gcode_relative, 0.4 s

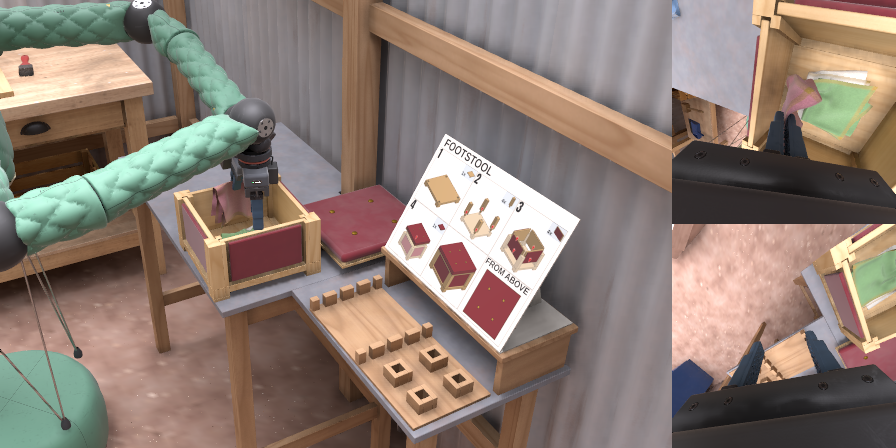R 552 -721 302, -1 0 -100, 35 94 -1, 59. L 639 -388 191, 0 35 -94, -5 -94 -35, 3. Base. Camera 43 -1941 1103, 42 74 -53, 87 -49 1

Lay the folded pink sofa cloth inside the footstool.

T2 G91 G1 X1.9 Y18.6 Z-19.1 A0.9 B0.0 C0.1 S6.0
